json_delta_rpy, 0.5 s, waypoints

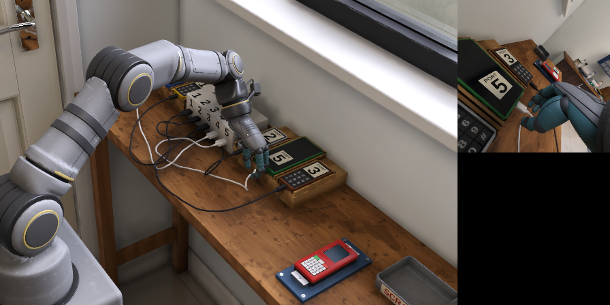R 557 38 849, 0 0 -100, -6 -100 0, 20, tips 13 23 105, 18 55 105, 4 56 105. Base. Camera -150 -768 1689, 50 63 -60, 80 -59 5

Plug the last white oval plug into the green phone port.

{"arm": {"position": {"x": 12.4, "y": 1.5, "z": -5.9}, "rotation": {"roll": -3.1, "pitch": -1.6, "yaw": -7.7}, "grip": 0.11, "thumb": {"thumb_x": 0.0, "thumb_y": 6.0, "thumb_z": 0.0}, "index": {"index_x": 0.0, "index_y": -4.0, "index_z": 0.0}, "middle": {"middle_x": 0.0, "middle_y": -5.0, "middle_z": 0.0}}, "base": {"forward": 0.3, "left": 0.1, "turn_left": 0.0}}
